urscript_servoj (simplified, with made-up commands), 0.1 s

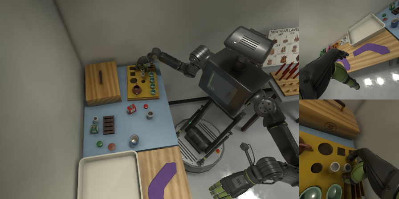R joints -19 16 64 114 22 -80 7, 188 -613 73, 0 -1 -100, 54 -84 1, 58, tips 15 9 124, 24 82 125, 7 83 125, -10 42 59, -22 40 53. L joints 47 69 -16 117 78 -91 17, 435 338 344, -1 1 -100, -96 29 1, 96, tips 15 12 123, 21 -106 124, 4 -106 125, -13 -107 122, -28 -104 102. Torso joints 460. Base. Camera 773 257 1236, -33 -43 -84, -80 60 0
right: servoj([-0.3337, 0.2727, 1.1097, 1.9967, 0.3779, -1.3934, 0.1294])
right: rq_move(100)
right: set_thumb([0.015, 0.009, 0.124])
right: set_index([0.024, 0.082, 0.125])
right: set_middle([0.007, 0.083, 0.125])
right: set_ring([-0.010, 0.042, 0.059])
right: set_little([-0.022, 0.040, 0.053])
left: servoj([0.8167, 1.1996, -0.2798, 2.0363, 1.3575, -1.5886, 0.3039])
left: rq_move(0)
left: set_thumb([0.015, 0.012, 0.123])
left: set_index([0.021, -0.106, 0.124])
left: set_middle([0.004, -0.106, 0.125])
left: set_ring([-0.013, -0.107, 0.122])
left: set_little([-0.028, -0.104, 0.102])
set_torso([0.460])
set_base([0.000, 0.000, 0.0000])

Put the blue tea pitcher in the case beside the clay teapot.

right: servoj([-0.3194, 0.2934, 1.0992, 2.0579, 0.3672, -1.4718, 0.1649])
right: rq_move(45)
right: set_thumb([0.015, 0.000, 0.124])
right: set_index([0.024, 0.094, 0.126])
right: set_middle([0.006, 0.094, 0.125])
right: set_ring([-0.010, 0.042, 0.063])
right: set_little([-0.021, 0.040, 0.056])
left: servoj([0.8159, 1.1998, -0.2795, 2.0358, 1.3574, -1.5876, 0.3033])
